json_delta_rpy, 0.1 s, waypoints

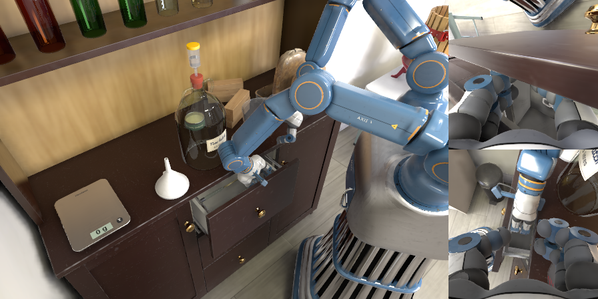R 443 -17 974, 38 52 -77, 87 -48 11, 30, tips 0 -27 108, 15 26 109, -15 26 109. L 477 18 808, -34 -46 -82, 49 66 -57, 17, tips 0 23 115, 16 -15 117, -16 -18 118. Camera 367 749 1625, 23 -70 -68, -96 -28 -4

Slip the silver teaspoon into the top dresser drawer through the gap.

{"right": {"position": {"x": 0.0, "y": 0.1, "z": 0.0}, "rotation": {"roll": 0.2, "pitch": 0.0, "yaw": 0.6}, "thumb": {"thumb_x": 0.0, "thumb_y": -0.1, "thumb_z": 0.0}, "index": {"index_x": 0.2, "index_y": -0.2, "index_z": -0.1}, "middle": {"middle_x": 0.0, "middle_y": 0.1, "middle_z": -0.1}}, "left": {"position": {"x": 0.0, "y": 0.1, "z": 0.0}, "grip": 0.21, "thumb": {"thumb_x": 0.0, "thumb_y": 1.9, "thumb_z": 1.0}, "index": {"index_x": 0.0, "index_y": -5.5, "index_z": 0.0}, "middle": {"middle_x": 0.0, "middle_y": -3.9, "middle_z": -1.0}}}
